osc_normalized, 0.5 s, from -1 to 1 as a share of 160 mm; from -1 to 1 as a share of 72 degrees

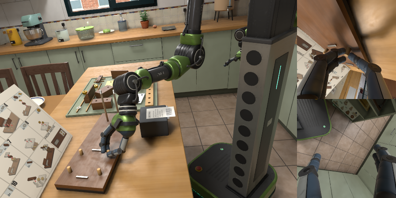R 150 -224 856, 42 -2 -91, 91 -4 42, 126, tips 0 -75 146, 12 74 147, -12 74 147. L 30 759 915, 24 59 -77, -93 -7 -35, 4, tips 0 12 145, 12 -10 146, -12 -7 146. Base. Camera -510 947 1386, 72 -51 -47, -62 -77 -11

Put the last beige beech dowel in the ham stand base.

[0.000, 0.000, 0.000, 0.000, 0.000, 0.000, -1.00, 0.000, 0.000, 0.000, 0.000, 0.000, 0.000, 0.000, 0.000, 0.000, 0.002, 0.008, 0.147, -0.001, 0.007, -0.007, 0.68, 0.000, 0.076, 0.002, 0.000, -0.086, 0.008, 0.000, -0.071, 0.006, 0.000, 0.000, 0.000]
